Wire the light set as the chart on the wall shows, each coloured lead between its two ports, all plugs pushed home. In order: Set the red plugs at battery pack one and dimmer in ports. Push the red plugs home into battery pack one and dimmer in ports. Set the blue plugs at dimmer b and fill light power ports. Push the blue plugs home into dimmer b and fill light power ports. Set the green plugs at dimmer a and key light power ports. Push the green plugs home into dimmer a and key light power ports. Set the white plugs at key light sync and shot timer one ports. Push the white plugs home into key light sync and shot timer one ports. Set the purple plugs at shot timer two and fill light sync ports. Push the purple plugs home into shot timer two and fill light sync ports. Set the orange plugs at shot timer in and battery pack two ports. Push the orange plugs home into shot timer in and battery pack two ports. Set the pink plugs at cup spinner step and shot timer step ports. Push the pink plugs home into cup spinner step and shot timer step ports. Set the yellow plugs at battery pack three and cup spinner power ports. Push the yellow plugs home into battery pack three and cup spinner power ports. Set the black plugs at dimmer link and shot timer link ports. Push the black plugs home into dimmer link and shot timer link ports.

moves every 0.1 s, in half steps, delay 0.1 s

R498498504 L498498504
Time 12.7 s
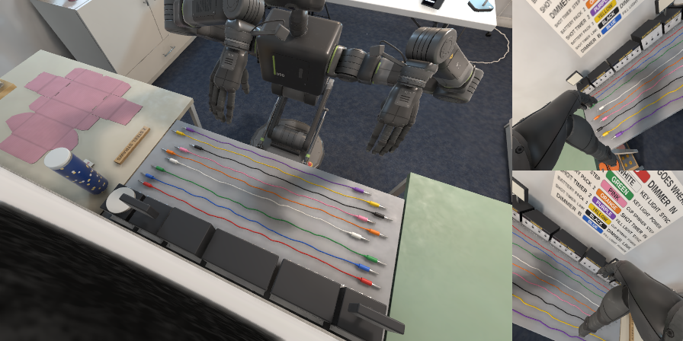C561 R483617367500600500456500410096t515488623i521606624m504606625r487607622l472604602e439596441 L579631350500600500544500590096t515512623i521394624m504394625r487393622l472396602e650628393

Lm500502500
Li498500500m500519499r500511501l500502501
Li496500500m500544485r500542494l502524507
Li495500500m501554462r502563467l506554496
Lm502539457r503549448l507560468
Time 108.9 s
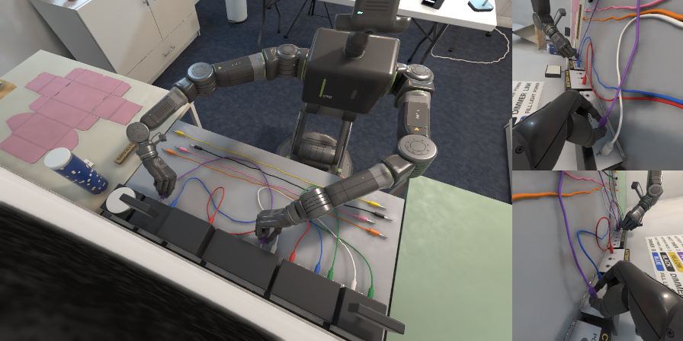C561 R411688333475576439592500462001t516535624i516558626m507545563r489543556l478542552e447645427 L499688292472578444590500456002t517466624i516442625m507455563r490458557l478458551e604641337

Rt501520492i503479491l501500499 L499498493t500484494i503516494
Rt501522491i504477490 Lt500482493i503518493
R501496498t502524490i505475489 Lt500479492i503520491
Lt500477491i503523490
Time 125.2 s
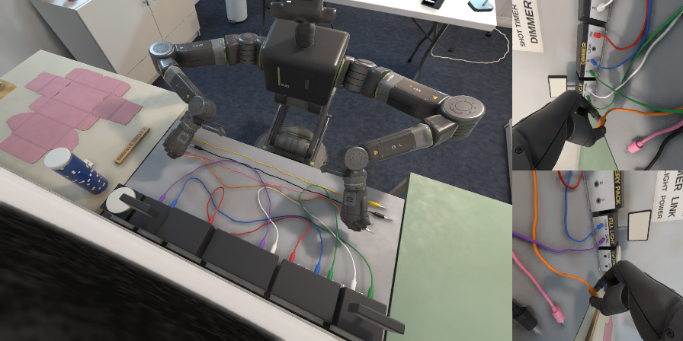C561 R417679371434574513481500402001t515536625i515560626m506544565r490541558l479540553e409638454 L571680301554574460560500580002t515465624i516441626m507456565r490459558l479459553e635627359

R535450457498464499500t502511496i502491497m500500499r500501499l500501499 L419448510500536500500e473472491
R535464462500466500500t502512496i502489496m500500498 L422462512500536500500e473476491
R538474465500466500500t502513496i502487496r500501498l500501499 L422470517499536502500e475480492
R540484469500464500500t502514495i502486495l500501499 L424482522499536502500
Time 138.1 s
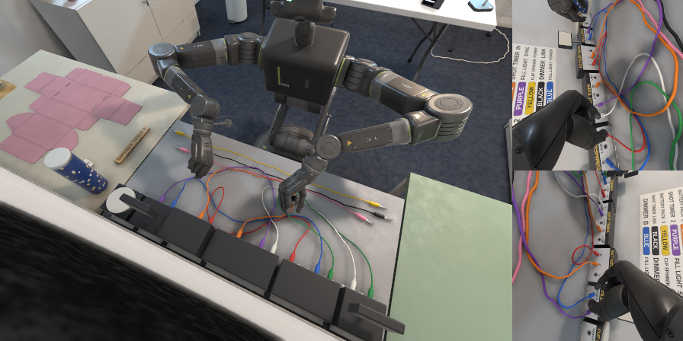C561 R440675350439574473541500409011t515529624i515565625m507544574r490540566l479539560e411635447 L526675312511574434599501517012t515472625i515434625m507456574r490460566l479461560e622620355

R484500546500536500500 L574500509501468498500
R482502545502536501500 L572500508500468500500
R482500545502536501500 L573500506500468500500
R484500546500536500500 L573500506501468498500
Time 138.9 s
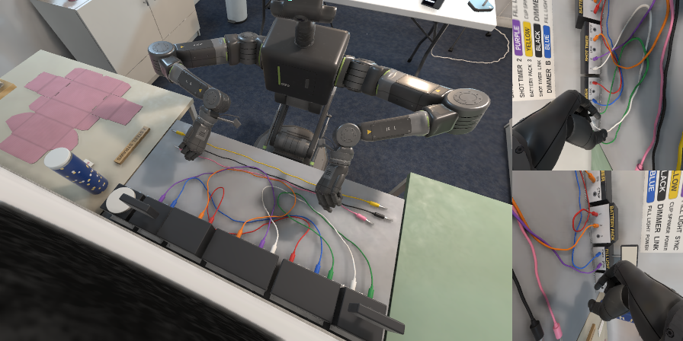C561 R432676370434574508488500401011t515529624i515565625m507544574r490540566l479539560e411635447 L560677315540575447580500560012t515472625i515434625m507456574r490460566l479461560e638624362

R482518540500532500500 L564516506501472498500
R484518537500530500500 L555518506501476498500
R486520531502526501500 L545518505500480500500
R490516524502518501500 L534514504500486500500
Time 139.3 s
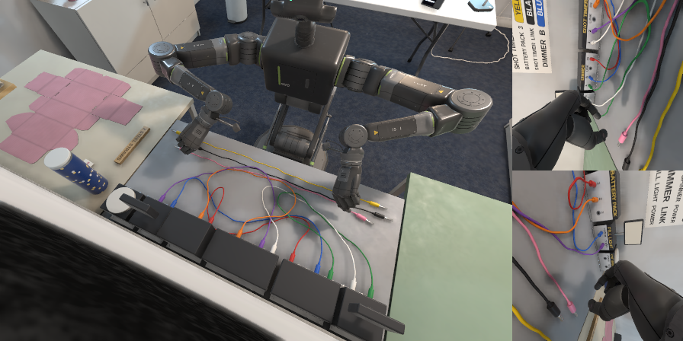C561 R428680379437575523465499406011t515529624i515565625m507544574r490540566l479539560e411636446 L573681316550574455566500575012t515472625i515434625m507456574r490460566l479461560e643628365

R494510517500512500500 L523510503500490500500
R497504510 L513504502
R498500504500502500500
hold
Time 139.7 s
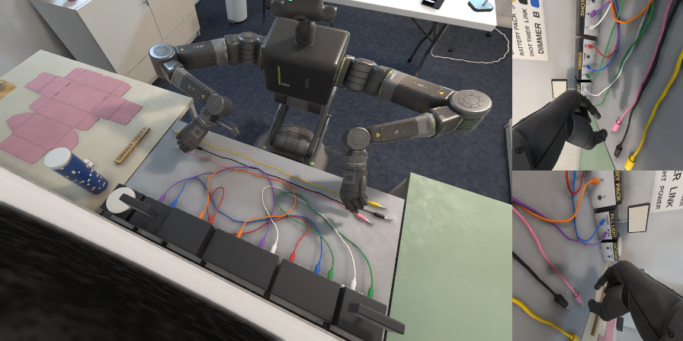C561 R427683382439574528458500409011t515529624i515565625m507544574r490540566l479539560e411637446 L578683316552575459562500579012t515472625i515434625m507456574r490460566l479461560e644629366

hold
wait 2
R501498503
L497498501
hold
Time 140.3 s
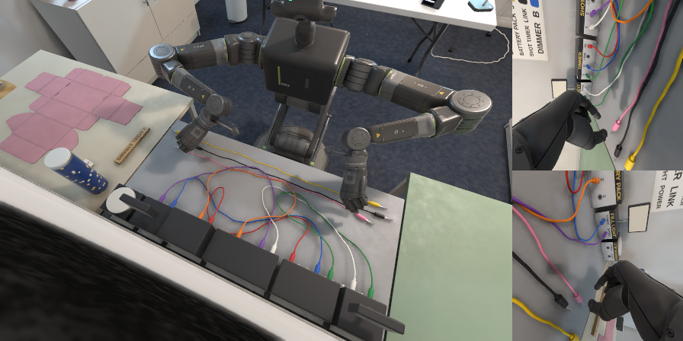C561 R427683382439574528458500409011t515529624i515565625m507544574r490540566l479539560e411637446 L577683316552574459562500579012t515472625i515434625m507456574r490460566l479461560e644629366

hold
hold
R492516507 L507516499500498500500
R484536510 L514534494500496500500
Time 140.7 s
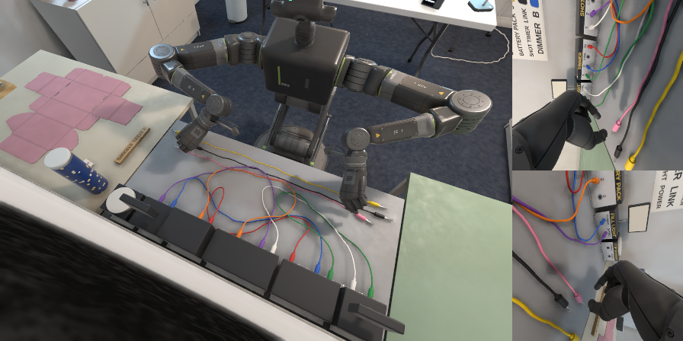C561 R426684382439574528458500409011t515529624i515565625m507544574r490540566l479539560e411638447 L578684316553575459561500579012t515472625i515434625m507456574r490460566l479461560e644630366

R478548513 L520544488500494500500
R474548516 L522544484
R477536515500498500500 L521536486498498499500
R481524511 L516522490
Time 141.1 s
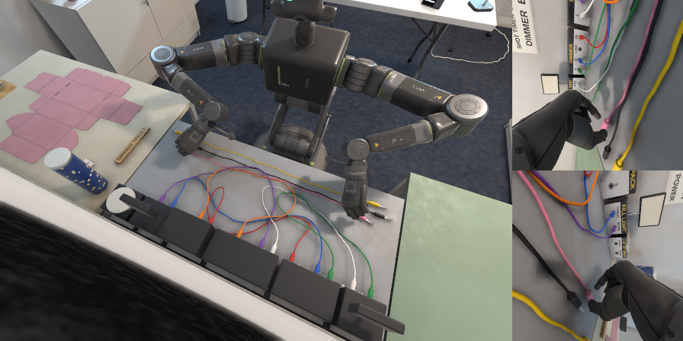C561 R421694385439574528458500409011t515529624i515565625m507544574r490540566l479539560e409643452 L582694313554574461559500581012t515472625i515434625m507456574r490460566l479461560e645634366

R490512506 L509510496
hold
L502498501
Rt501505499i501496499m500500499r500500499l500500499
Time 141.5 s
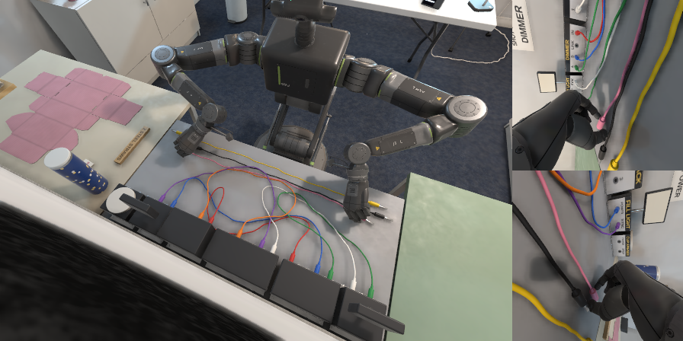C561 R420695385439574528459500409010t515529624i515565625m507544574r490540566l479539560e409643453 L583695312554574460559500581012t515472625i515434625m507456574r490460566l479461560e646635366

Rt501506499i501495499m500500497r500500497l501500497 Lt500497500i500503500
Rt501506499i501494499 Lt500494500i500505500
Rt501506499i501494499m500500497r500500497l501500497 Li500505500
Rt501506498i501493498m500500497r500500497l501500497 Lt500495500i501505500
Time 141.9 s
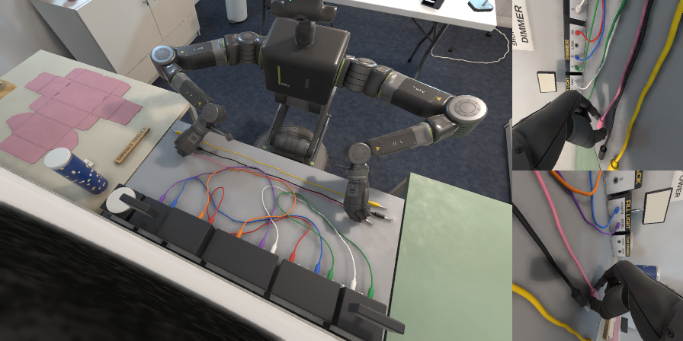C561 R420695385439574528459500409003t515534623i516561624m507544571r490540562l479539557e409643453 L583695312554574460559500581005t515467625i515438626m507456574r490460566l479461560e646635366

Rt501507498i501492498m500500497 Lt500495500i501505500
Rt501508497i501491497m500500497r500500497l500500498 Lt500498499i500502499
Rt500503499i500496499m500500497l500500498 Lt501494498i501507498m500500499r500500499l500500499
Rt500502499i500498499m500500497r500501497l500500498 Lt502488496i502512496m500500497r500500497l500500497
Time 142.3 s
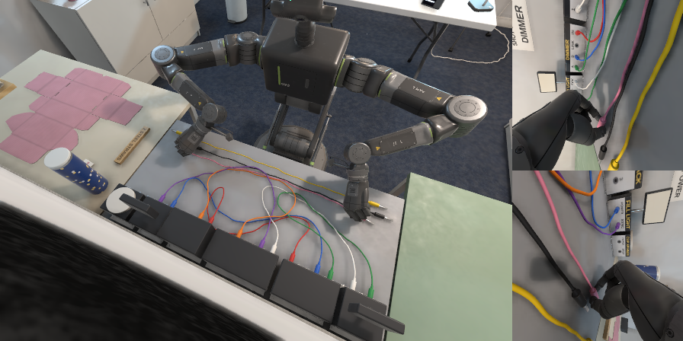C561 R420695385439574528459500409002t515535623i516560624m507544567r490540559l479539554e409643453 L583695312554574460559500581003t515466625i516440626m507456574r490460566l479461560e646635366

R502496501t500501500m500500497l500501498 L498496504t502485495i503514495l501500497
R514482494t500501500i500499500r499502499l500501499e504486484 L486484511i502513495m500500497r500500497
R522464482500496500500t500502500i500498500m500501500l500501500 L467470517500502500500i502514495m500500497r500500497l501499498
R506446470500482500500 L446454509500510500500m500500497l501500498
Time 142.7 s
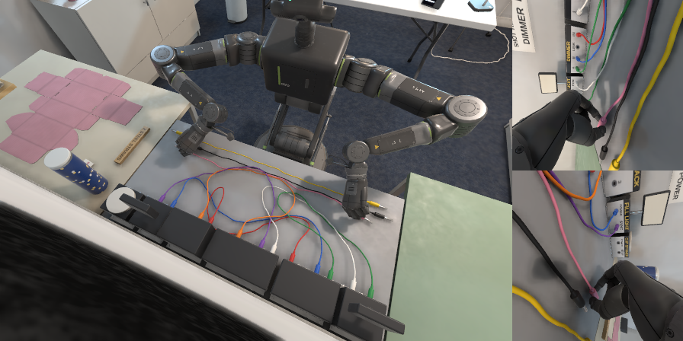C561 R422692383439574527460500408003t515534623i516560625m507544564r490542557l479540552e409641451 L580692314554574460559500580001t515464624i516441625m507456570r490460562l479460556e643633365

R483432462500470500500t500503499i500497499m500500501 L429444498500520500500m500500497r500500497l500500498
R468428461498464499500t501504499i501495499 L422440490500524500500m500500497l500500498
R464432464498462499500t500505499i501494499l500501500 L420440486500526500500m500500497r500499497l500500498
R466444469500462500500t500507498i501493498m500500499r500501499l500501499 L416442489500528500500
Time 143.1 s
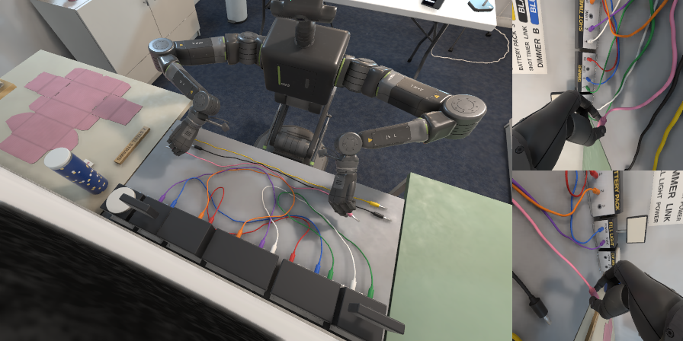C561 R417678374434574511484500401002t515535623i516560625m507544565r490542557l478541552e408636458 L563680311547574452572500570001t515464624i516441625m507456566r491460559l479460553e635627360

R469452473500462500500t500508498i501492497 L414448492500532500500m500500497l500499498
R473466482498462499500t501509497i501491497m500501498 L411456498499534502500e456472485
R477478488498462499500t502511497i502490497e496498547 L410466506499536502500m500499498r499499499e459474484
R477488493500462500500r500500499l500500499 L411478516500536500500e456482485
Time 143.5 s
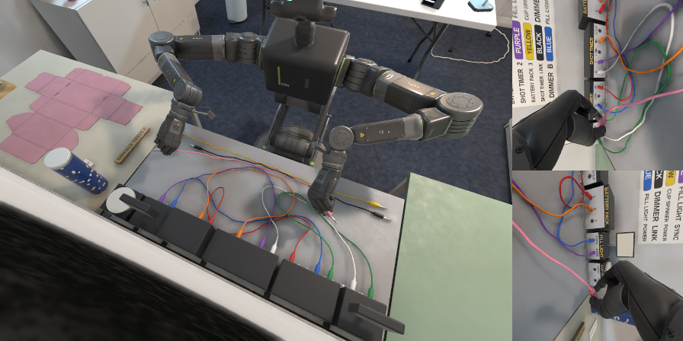C561 R412671369434575494509500400002t515535623i516559624m507545563r490543557l478542552e407636465 L546672309536574443585500553001t515464624i516441625m507455564r491459557l479459552e628622357

R479494496499462502500t501512496i502489496 L413488521500538500500r499499499l500499499e461490485
R481498497498462499500 L415494522501538503500e463496485
R481498497500462500500 L416496525501538503500e460496486
R481500497500462500500 L416500525500538500500r500499499e454498485
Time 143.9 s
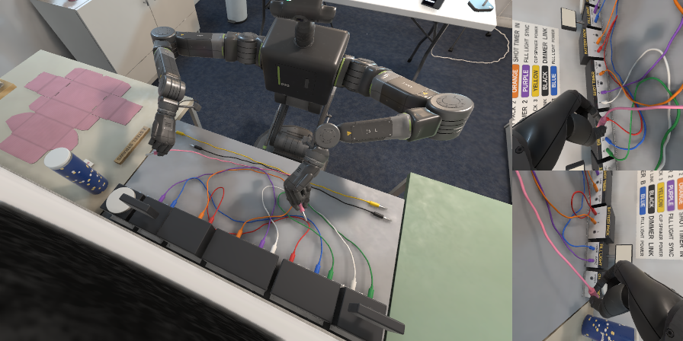C561 R407670367439574474540500408001t515536623i516559625m507545563r490543556l478542551e407637476 L523670314516574435597500523002t515464624i516441625m507455563r490458556l478458551e617619353

R481500497500460500500 L416500525500536500500e453500483
R479500496500460500500 L415502522499536502500e449498485
R477504493500462500500 L414508519501538503500
R475510487500462500500 L413516512499538502500
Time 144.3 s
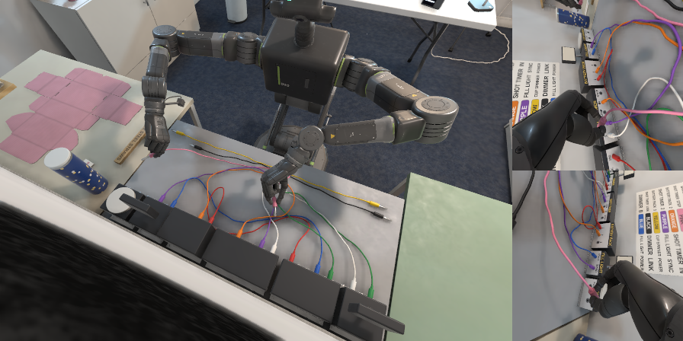C561 R402671365449575458564500423001t515536623i516559625m507545563r490543556l478542551e407638480 L503671318498574433600499496002t515464624i516441625m507455563r490457555l478458551e606619350

R476520481500462500500t501510497i501490497 L411522507499536502500
R474530476499462502500t501509498i501491497 L414534501500534500500
R472538472499462502500t501507498i501492498 L420540493500532500500
R472538470500466500500t501504499i501496499 L433540491499526502500e437518495
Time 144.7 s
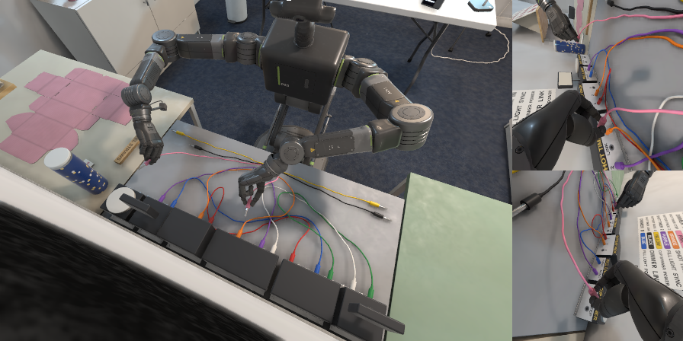C561 R397676360460575446580500441001t515536624i516559625m507545563r490543556l478542551e407640476 L486677318483574435596499474002t515464624i516441625m507455563r490457555l478458551e595621347

R476534472500472500500m500499501r500500501l501500501 L446534491501520503500e445520497
R484526478499480502500t500504499m500499502 L461524493501516503500e461520498
R491518487499486502500i501494498r500500502 L475516496499512502500
R498508495 L489506499
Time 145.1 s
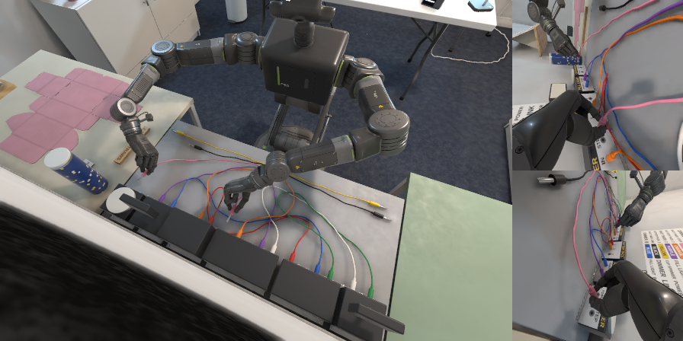C561 R392684354472575440590500457002t516535624i516559625m507544564r490543557l478542552e407645464 L474684316473574439591500459002t515464624i516441625m507455563r490457555l478458551e583626346

hold
hold
R502496501 L504498502
hold
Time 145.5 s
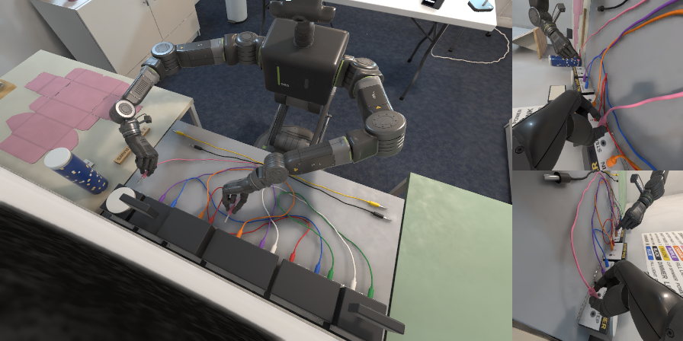C561 R392685354472574439591500458002t515535624i516559625m507544565r490543558l478542552e407645463 L473684316472574439591500458002t515464624i516441625m507455563r490457555l478458551e582626346

R502496501500498500500
Lt503486495
L504498502
L505498503
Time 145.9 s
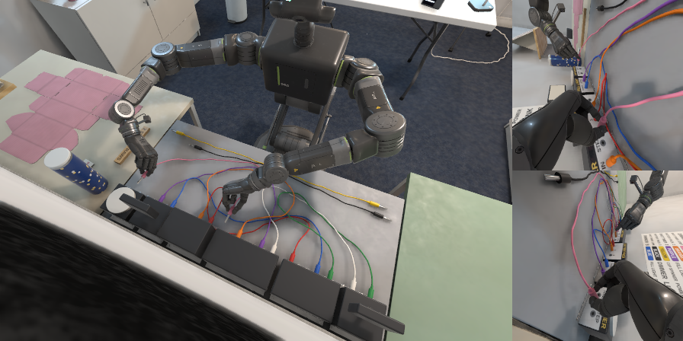C561 R391685354473575439591500459002t515535624i516559625m507544565r490543558l478542552e407645463 L473685316472574439591500459002t516464624i516441625m507455563r490457555l478458551e582627346

hold
hold
hold
R493504496505500498500 L506506492
R483510494509500496500 L509512482500502500500
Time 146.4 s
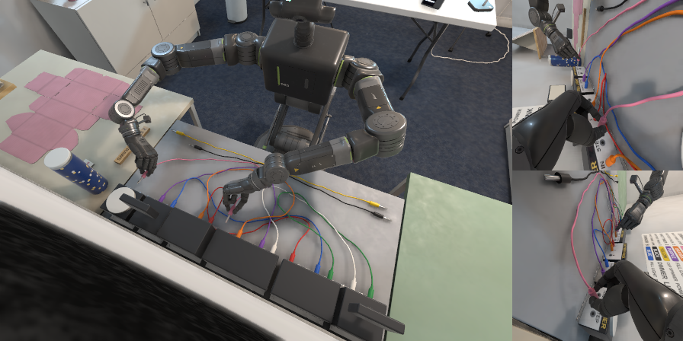C561 R391685354473575440591500459002t515535624i516559625m507544565r490543558l478542552e407645462 L473685316472574439591500459002t516464624i516441625m507455563r490457555l478458551e582627346

R481512493512500495500 L511516479
R485508495512500495500 L509512482500502500500
R490504497508500497500 L508506488
R494500499 L506502492499502502500
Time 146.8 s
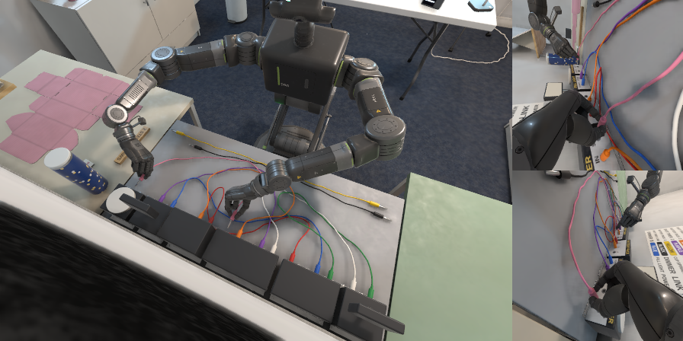C561 R387688352476581446591500459002t515535624i516559625m507544565r490543558l478542552e408646455 L475688312471574440590500457002t516464624i516441625m507455563r490457555l478458551e583631345

R496498498502500501500 L503500495
R496498494 L499498493
R498496490 L496498491
R499496488 L496498489
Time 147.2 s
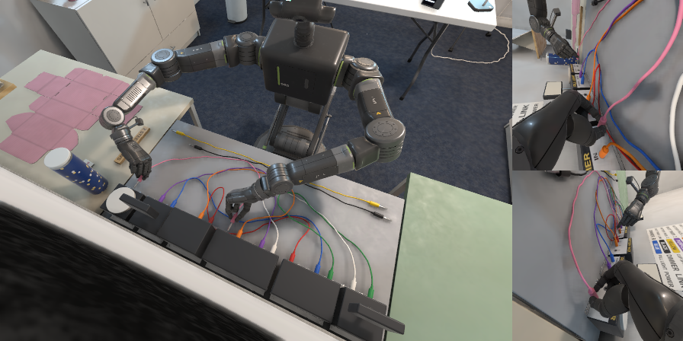C561 R386689351476581447591500459002t515535624i516559625m507544565r490543558l478542552e409646452 L475688310470574439590500456002t516464624i516441625m507455563r490457555l478458551e583633345

R496496489 L498498490
R496496489 L498496490
R498498490 L496498491
R498498490 L496498491
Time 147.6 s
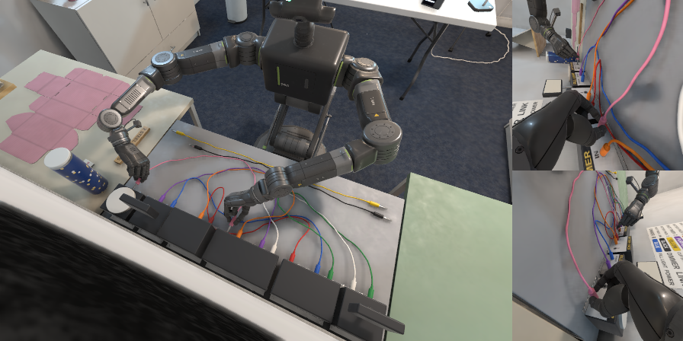C561 R385688348476581447591500459002t515535624i516559625m507544565r490543558l478542552e410646448 L474689307471574439590500456001t516464624i516441625m507455563r490457555l478458551e582635345

hold
R503496499t500506498i500496499l500499501
hold
hold
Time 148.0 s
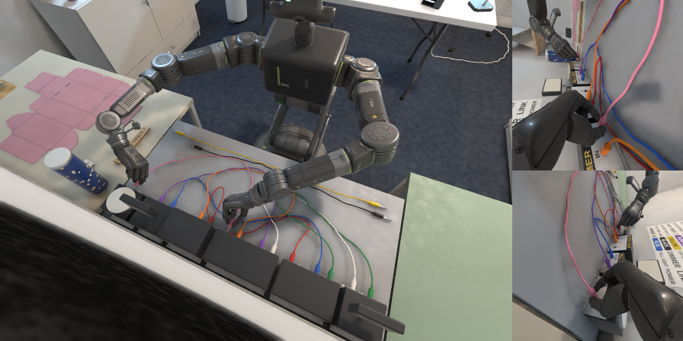C561 R384689347476581447591500459001t515535624i516560625m507544565r490543558l478541552e410646447 L473689306470574440590500456001t516464624i516441625m507455563r490457555l478458551e581635345

R502496501 L503498499
R501496498t501508498i501490497 L502498496t502480492i503521491r500499501
R500496496t502509497m499501499r500500499l501501499 L498498495t503476490i504524489
R499496493i502489496r500500498 L497496492i505525489
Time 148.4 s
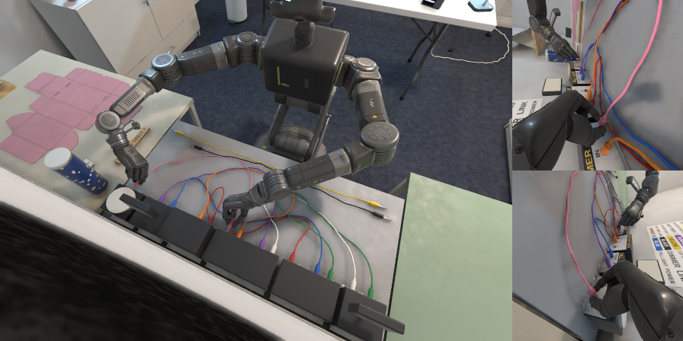C561 R384689347476581447591500459001t515536624i516559625m507544564r490543558l478541553e411646446 L473689305470574439590500456001t516464624i516441625m507455563r490457556l478458551e581636345

R498496490t501510497i502490497l500501499 L498496490
R497498487t500512496i502488496m500500499 L497498487t502476490r500500499
R496498487t500515495i502486495 L498500486
Rt499517494i502483494
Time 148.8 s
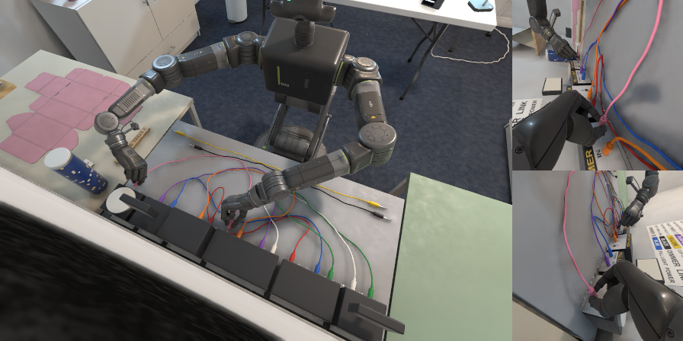C561 R383688345476581447591500459001t517536624i516558625m506545563r490543556l478542551e412646442 L472688305470574440590500456001t518464624i516442625m507455563r490457556l478458551e579638345

Rt500520492i503481492 L499500488
Rt500521491i504478490
R501498498t500523491i504478490 L502498496
Rr500501499
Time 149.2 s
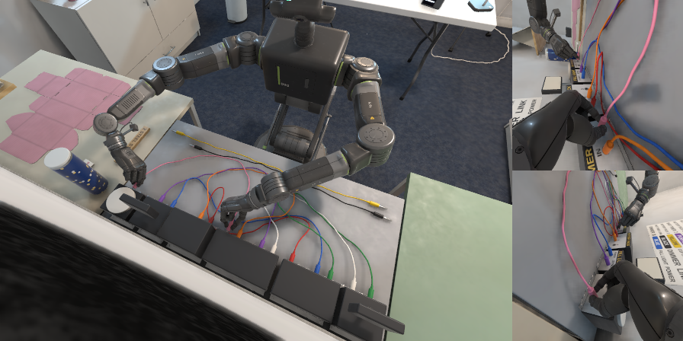C561 R383688344476581447591500459000t517537623i517558625m506545563r490543556l478542551e412646441 L472689304470574440590500456001t517464624i516442625m507455563r490457556l478458551e579638345

Rt500517494i501483493 Lt500481493i503518493
R503500499500500500500t500506498i500494498r500499500 L502498496t500494498i501506498
R502498501t500499500i499500500r500499500 L503498499t500501500i500499500
R502498501t500499500i500501500 L503498499500500500500t500501500i500499500
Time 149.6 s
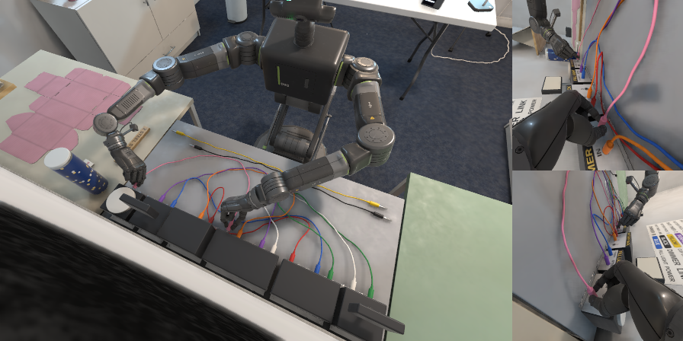C561 R383688344476581447591500459001t517536624i518559625m506545563r490543556l478542551e412646441 L472689304470574440590500456002t517465624i516441625m507455563r490457556l478458551e579638345

R504498502t500498500i500501500 L504498502t500501500i500499500
Rt499498500i500502500 L504498505t500502500i500498500
R505498507497500501500 L505498507t500503500i499497500
R507500513495500502500e491498522 L507498513500498500500e499488502
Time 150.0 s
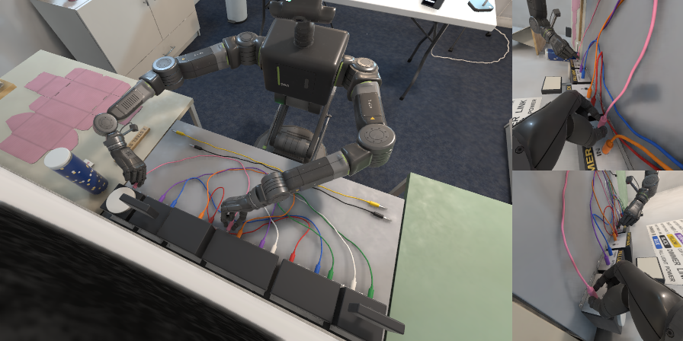C561 R383688344476581447591500459005t517533624i517561625m506545563r490542556l478542551e412646443 L472689304471574440590500456006t517467624i516439625m507455563r490457556l478458551e580637345

R509500518491500504500 L509498518t500502500i500499500m500500502r500501502l500501501e502482501
R511500519491500504500t499498500i499500500m500499505r500499502l501498502 L511500519500498500500t499501500m500502506r500503504l501502505
R512502517492500503500i498501500m500499506r500498506l500499503 L512502517m500501504r500501505l500501504
R512502515492500503500i499501500m500499503l500499502 L510500516500498500500t499501500m500502505r500501503l501502504
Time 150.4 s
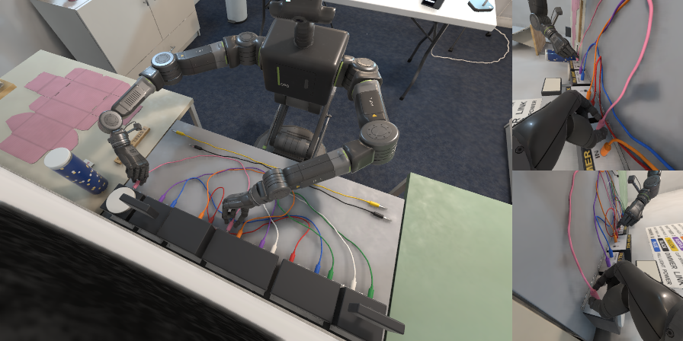C561 R384689348474577442591500459006t516532624i517562626m506544566r490542557l478541552e409647452 L473689307472574439591500458008t517469624i516437625m507456567r490459559l478460554e581633345

R512502515493500505500t499499500i499501500m500500502l501499505 L510500516t499501500m500502504r500500502l501501504
Rm500500502r500500502l501499504 L507500513i500499500m500501504r500500502l501501504
R504496505497500501500r500500502l501499504 Lt499500500r500500502
Rt500499501m500500502r500500502l500500502 Lm499499502r500500502
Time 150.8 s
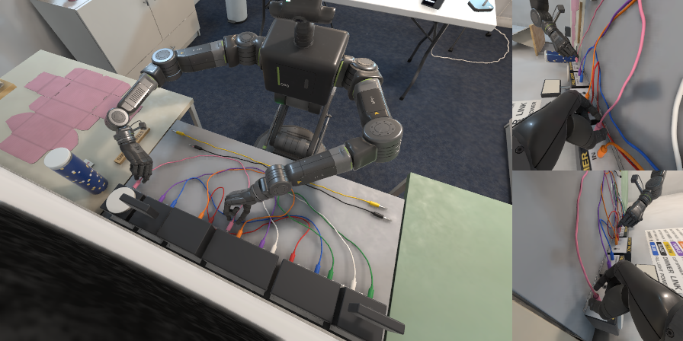C561 R386690350472574439591501459007t515531624i516564626m506544569r490540563l479539557e408648456 L475690309472574439591500458008t516470624i516436625m507458572r490459562l479461558e582632345

R502498501m500500502r500500502 Lr500500502
Rt500502500i500497500m500500505r500500502l500500501 Lt500497500i500503500m500499502r500501503
Rt500506500i500495500 L502498501t500495500i500505500
R502496501i500494500 L501498498t500495500i500505500
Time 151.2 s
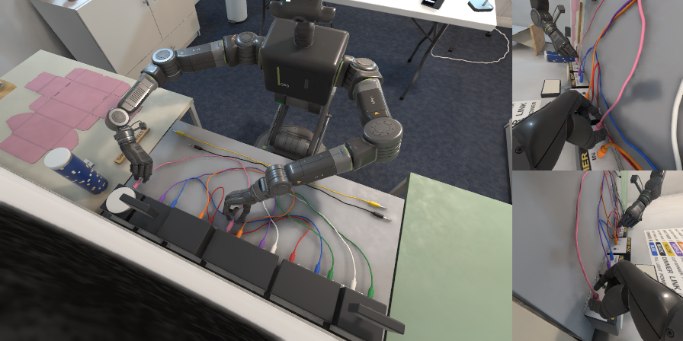C561 R386690350472574439591500459006t515531625i516562626m506543573r490540565l479539559e408648457 L475690309472574439591500458007t515469624i516437626m506457574r490460566l479461559e582632345

R501498498t500505500i501494500 Lt500496500i501506500
Rt500505500i501494500 Lt500496500i501506500
R501496498t500505500i501494500 L500496500t500496500i501506500
R501496498t500503499i500496499 L501496498t500496500i501506500
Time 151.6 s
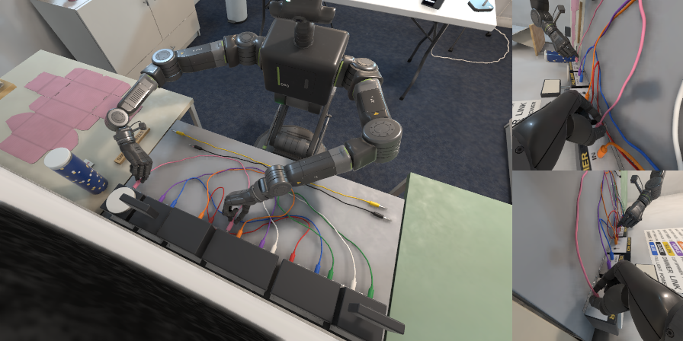C561 R385690349472574439591500459000t515537625i516556626m506544575r490540566l479539560e408648456 L474690309472574439591500458000t515463624i516444626m507457574r490460566l479461559e582632345

R499498493t500507497i501492496m500500498r500500499l500500499 L501498494t500498499i500504499
R497498487t501511496i502489495m500500497r500500497l501500497 L498498490t500490497i501511496m500500498r500499498l500499499
R495498484500502500500t501518494i503483493m500500497 L495500484t500484495i502516494m500500497r500500497l501500497
R492496480t500518494i503482494m500500497r500500497l501501497 L494500477t501481494i503516494m500500497r500500497l501500497
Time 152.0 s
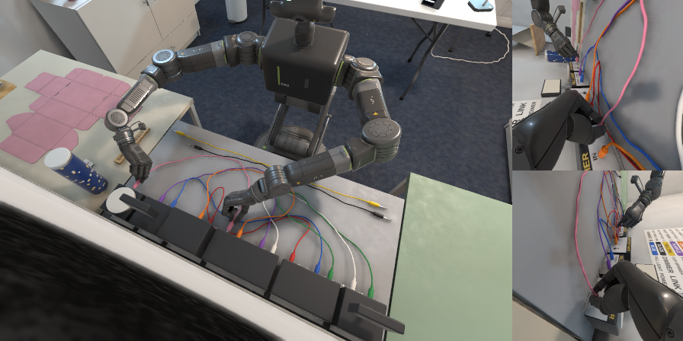C561 R385690349472574439591500459000t517537625i517554625m506544572r490540564l479539558e409648454 L473690309472575440591500458000t516465625i517448626m507456573r490460565l479461558e581634345

R489496477m500500497r500500497 L494498472t500479494i503516494m500500497r500500497l501500497
R488498471m500500497l500500498 L494500468t499478493m500500497r500500497
R487500469m500500497r500500497l500500498 L492500467m500500497r500500497l500500498
R489502470 L492500462
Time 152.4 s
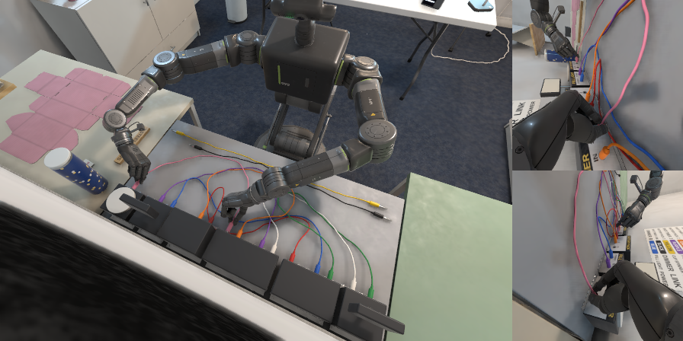C561 R384689346472575439591500458000t518539625i519554627m506544568r490540560l479540555e410648449 L472690307472575440591500458000t519465626i517450625m507456569r490460561l479461555e579637345

R489498474m500500497r500501497l500501498 L494498468t498478493m500500497r500500497l500499498
R488500471 L495498466
R486500470m500500497l500501498 Li502515494m500500497r500499498l500499498
Rm500501498r499501499
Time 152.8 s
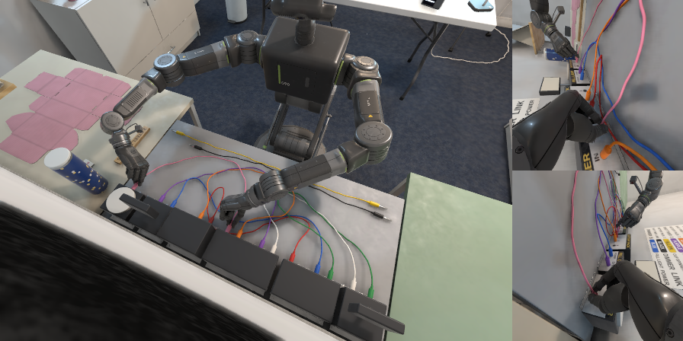C561 R383689345473575440591500459000t519539625i520554627m506544565r490541557l479541552e411649446 L471690305472575441590500457000t520465626i518451625m507456566r491460558l479460553e577639345

R491502478 L499500475i501516493m500499498r499499499l500499499e499490502
R494502486 L503502486e504484500
R496502489t497517494m500501499r500501499l500501499 L505502491e509488500
R499500493 L505498489m500499499r500499499l500499499
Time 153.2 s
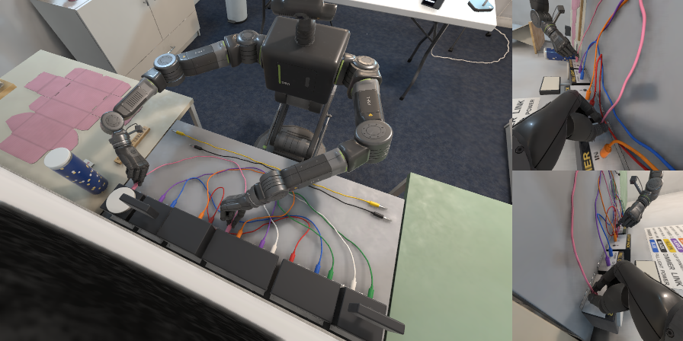C561 R383689346473575440591500459000t519539625i519554627m506545563r490542557l478541551e410648448 L472690306472575440591500458000t519463626i517449625m507455563r490459557l478459551e578636345

R499500493 L505496489
hold
Lr500498499
hold
Rr500501500 Li503517493r500499500
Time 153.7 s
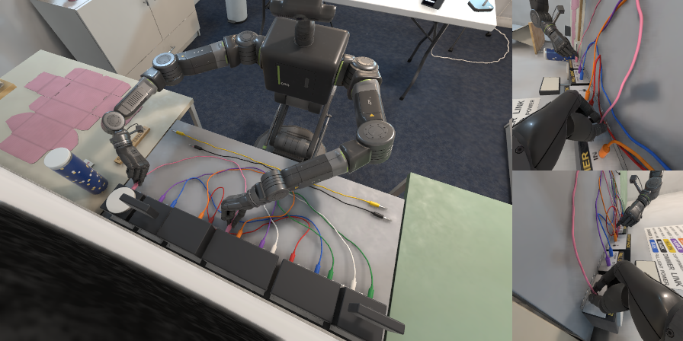C561 R384689346472575439591500458000t518539625i519554627m506545563r490542556l478542551e410648449 L472690306472575440591500458000t518462626i517449626m507455563r490457556l478458551e579636345

R501498498t498510496i499488495m500499503r500500502l500499501 L506494496t498487495i502510496m500501503r500501502l500501501
R505494507t497498499i498500498m500499506r500498506l501498505 L511490505t497500498i499497499m500501506r500501504l501502505
R510480516t498490500i498510499m500499509l501499505 L514476516499498502500t497509499i498488500m500501510r500503507l501502508
R516458526500502500500t499490500i498511499m500500506r500499507l501498507 L522458527499496502500t498512499i498488499m500501508r500502507
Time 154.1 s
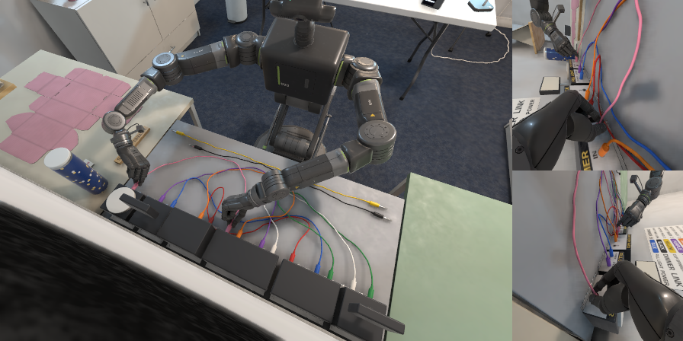C561 R384690346472575439591500458000t516537624i517555626m506544567r490541560l478540554e409648453 L473690306472575440591500458000t516462624i516444626m507456567r490458559l479460554e581633345

R525442544500512500500t499491500i498510500e488470563 L543444535498490499500t499510500i499489499r500501505l500501504
R532444552500522500500t500497500i499504500m500500502r500499503e489466580 L561448535500482500500t499504500i499496500
R535456551500530500500r500500501 L579458526501472498500t500501500r500500502
R535470542500534500500r500500501 L588472518503466499500i500501500r500500501
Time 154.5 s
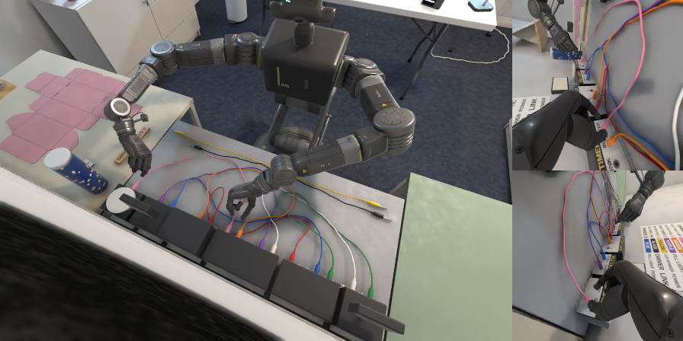C561 R389679356465574443585500448012t515528624i515566625m507544573r490540566l479539559e406641469 L483679312478574436595500467013t515472624i515433625m507457574r490460565l478461559e592619348

R532482539500534500500m500499501 L588480511502464501500t500499500
R532486539500534500500 L588486511500464500500i500501500
R532490539500536500500 L588490511500464500500
R531496540501538498500 L590494512500462500500e554500509
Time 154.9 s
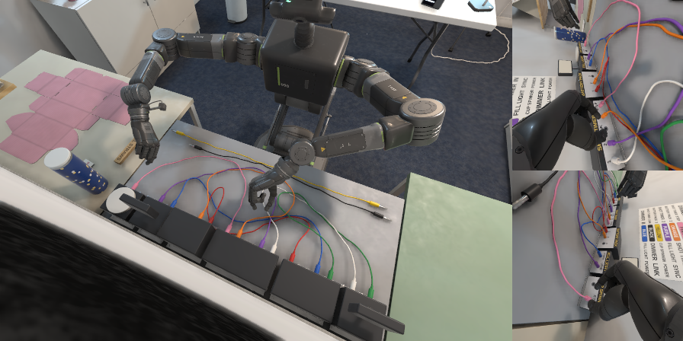C561 R395675365451574454569501428011t515528624i515566625m507543574r490540566l479539559e407639481 L502675315495574433600500493011t515472624i515434625m507457574r490460566l478461559e606619350

R529498540501536498500 L590498512500462500500e549496514
R528498537500536500500 L590500512501464498500
R528502537500536500500 L591504510501464498500
R528498537500538500500 L589500510500464500500
